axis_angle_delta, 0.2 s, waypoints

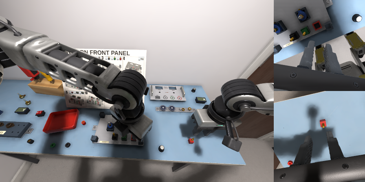R 283 -239 85, 0 0 -100, 1 100 0, 30. L 265 18 123, 1 0 -100, -65 -76 -1, 21. Base. Head 0 46. Camera 121 0 473, 70 0 -72, 0 -100 0

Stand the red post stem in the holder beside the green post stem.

right position: -0.3 1.1 -2.1; rotation: 0.58 -0.80 0.15 0.3
left position: 0.8 6.2 0.6; gripper: 2.5
base: 0.0 0.0 0.0
